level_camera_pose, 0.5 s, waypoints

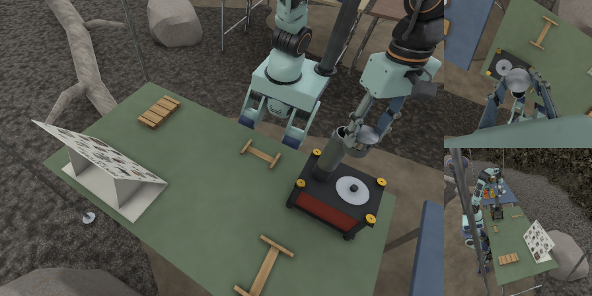R 320 421 353, 3 99 -12, -98 0 -18, 55. Base. Camera 866, 0 80 60, 100 0 0
R580605338503599488402500482055 B500500500

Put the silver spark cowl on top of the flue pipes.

R581603355503599489402501479045
